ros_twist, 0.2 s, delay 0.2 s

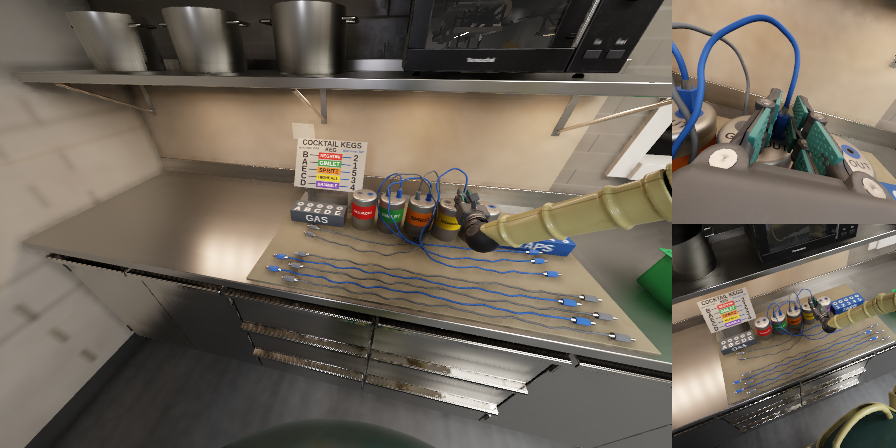R 906 -357 195, 100 -7 2, -7 -100 -1, 18. Base. Camera 135 11 603, 80 10 -59, 13 -99 0

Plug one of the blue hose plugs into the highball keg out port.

twist: {linear: {x: -0.003, y: 0.001, z: 0.010}, angular: {x: 0.00, y: 0.00, z: 0.00}}
gripper: {position: 0.000}
cmd_vel: {linear: {x: 0.000, y: 0.000}, angular: {z: 0.00}}
